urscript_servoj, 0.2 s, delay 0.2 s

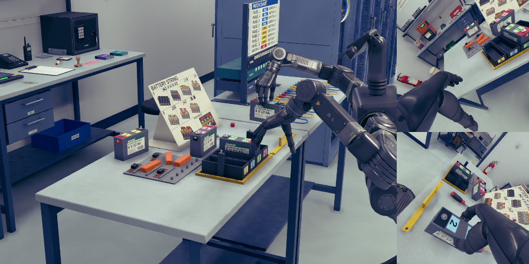R joints 110 77 -87 85 122 -86 -54, 449 -418 139, 0 0 -100, 41 91 0, 44, tips 15 18 125, 24 77 126, 7 77 126, -10 43 56, -22 42 51. L joints 115 89 -71 122 96 -88 25, 369 368 205, 0 0 -100, -99 17 0, 96, tips 15 12 123, 21 -106 124, 4 -106 125, -13 -107 122, -28 -104 102. Torso joints 227. Base. Camera 286 2010 792, 18 -93 -31, -98 -20 0
servoj([1.9218, 1.3446, -1.5166, 1.4794, 2.1325, -1.4993, -0.9424]) # right
rq_move(139) # right
set_thumb([0.015, 0.018, 0.125]) # right
set_index([0.024, 0.077, 0.126]) # right
set_middle([0.007, 0.077, 0.126]) # right
set_ring([-0.010, 0.043, 0.056]) # right
set_little([-0.022, 0.042, 0.051]) # right
servoj([2.0012, 1.5605, -1.2329, 2.1378, 1.6683, -1.5376, 0.4424]) # left
rq_move(0) # left
set_thumb([0.015, 0.012, 0.123]) # left
set_index([0.021, -0.106, 0.124]) # left
set_middle([0.004, -0.106, 0.125]) # left
set_ring([-0.013, -0.107, 0.122]) # left
set_little([-0.028, -0.104, 0.102]) # left
set_torso([0.227])
set_base([0.000, 0.000, 0.0000])

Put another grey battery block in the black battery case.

servoj([1.9305, 1.3427, -1.5099, 1.4812, 2.1323, -1.5095, -0.9314]) # right
rq_move(179) # right
set_thumb([0.018, 0.057, 0.111]) # right
set_index([0.022, 0.055, 0.120]) # right
set_middle([0.005, 0.056, 0.118]) # right
set_ring([-0.010, 0.042, 0.056]) # right
set_little([-0.021, 0.041, 0.051]) # right
servoj([1.9998, 1.5636, -1.2341, 2.1390, 1.6684, -1.5350, 0.4406]) # left
set_base([0.000, 0.000, 0.0002])
